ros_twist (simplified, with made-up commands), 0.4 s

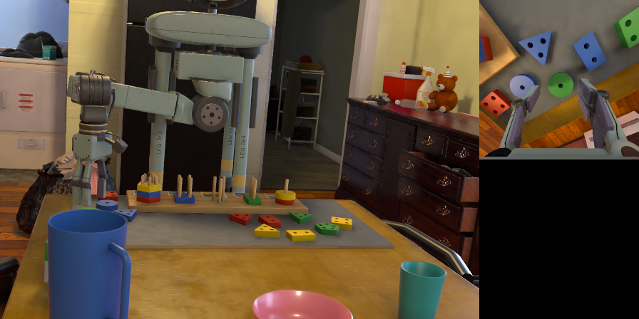R 652 -316 62, 0 1 -100, 86 -50 -1, 68. Base. Camera 2036 -239 451, -96 19 -20, 17 98 8

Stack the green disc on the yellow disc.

twist: {linear: {x: 0.005, y: -0.004, z: -0.012}, angular: {x: -0.01, y: 0.01, z: 0.01}}
gripper: {position: 0.068}
cmd_vel: {linear: {x: 0.000, y: 0.000}, angular: {z: 0.000}}
